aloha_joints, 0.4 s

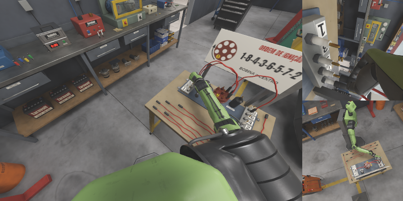R joints 10 41 74 -23 -32, 587 -572 125, 39 -82 -41, 91 42 1, 2, tips 15 35 124, 16 59 125, 7 45 63, -10 43 56. Torso joints 775. Base. Head -18 56. Camera 117 -22 698, 53 -17 -83, -31 -95 0
[0.179, 0.712, 1.294, -0.394, -0.550, 0.02, 0.015, 0.035, 0.124, 0.016, 0.059, 0.125, 0.007, 0.045, 0.063, -0.010, 0.043, 0.056, 0.775, 0.000, 0.000, 0.000, -0.315, 0.977]

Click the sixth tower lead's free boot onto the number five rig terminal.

[0.184, 0.701, 1.270, -0.374, -0.560, 0.00, 0.018, 0.056, 0.116, 0.020, 0.036, 0.116, 0.007, 0.045, 0.063, -0.010, 0.043, 0.056, 0.775, 0.000, 0.000, 0.000, -0.315, 0.977]
